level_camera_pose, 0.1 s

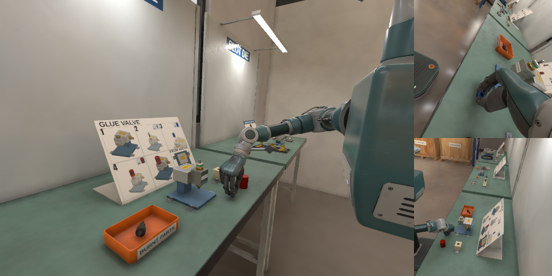R 112 319 650, 0 100 0, -66 0 -75, 6, tips 15 34 124, 23 55 126, 6 55 125, -10 40 60, -21 40 54. Base. Camera 339, 1 18 98, 100 -5 0
R528580412500600500434500425006t500500500i500500500m500500500r500500500l500500500 B500500500

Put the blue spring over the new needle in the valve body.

R528577412500600500434500425000t501511496i499493498m500495498r500500497l500500499
